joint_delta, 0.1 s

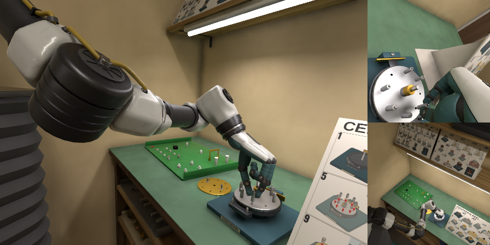R joints -7 51 87 12 -86 81, 304 -634 83, -20 -3 -98, 13 -99 0, 0, tips 15 38 124, 16 57 126, 7 44 65, -10 42 58, -22 42 52. Torso joints 426. Base. Camera -167 -672 323, 89 42 -19, 44 -90 4

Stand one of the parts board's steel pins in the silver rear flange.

R503492492492506497501t501507498i501492498m500500500r500499501l500500500 B500500500
